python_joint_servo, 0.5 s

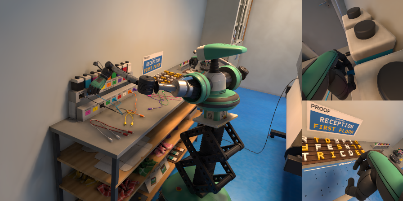R joints 47 84 -12 127 64 -83 65, 487 -340 229, 24 11 -96, 89 -42 18, 12, tips 17 28 107, 17 66 108, 6 43 75, -10 41 66, -22 39 60. L joints 110 66 -97 68 52 -95 119, 555 621 142, 29 14 -95, 41 -91 -1, 0, tips 12 -38 105, 18 -59 108, 7 -45 63, -10 -43 56, -22 -42 51. Torso joints 207. Base. Camera -740 1393 756, 64 -66 -39, -69 -72 9
right.servo_j([0.816, 1.460, -0.204, 2.222, 1.114, -1.441, 1.134])
right.gripper.move(0.012)
right.move_thumb(0.017, 0.028, 0.107)
right.move_index(0.017, 0.066, 0.108)
right.move_middle(0.006, 0.043, 0.075)
right.move_ring(-0.010, 0.041, 0.066)
right.move_little(-0.022, 0.039, 0.060)
left.servo_j([1.925, 1.144, -1.699, 1.180, 0.904, -1.662, 2.076])
left.gripper.move(0.000)
left.move_thumb(0.012, -0.038, 0.105)
left.move_index(0.018, -0.059, 0.108)
left.move_middle(0.007, -0.045, 0.063)
left.move_ring(-0.010, -0.043, 0.056)
left.move_little(-0.022, -0.042, 0.051)
torso.move(0.207)
base.move(0.000, 0.000, 0.000)

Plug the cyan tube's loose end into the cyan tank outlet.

right.servo_j([0.835, 1.427, -0.218, 2.212, 1.094, -1.463, 1.121])
right.move_index(0.017, 0.067, 0.108)
right.move_little(-0.021, 0.039, 0.060)
left.servo_j([1.916, 1.090, -1.697, 1.102, 0.907, -1.649, 2.067])
left.move_thumb(0.021, -0.062, 0.086)
left.move_index(0.024, -0.032, 0.087)
left.move_middle(0.007, -0.045, 0.064)
left.move_ring(-0.010, -0.042, 0.056)
left.move_little(-0.021, -0.042, 0.051)
base.move(0.000, 0.000, -0.001)
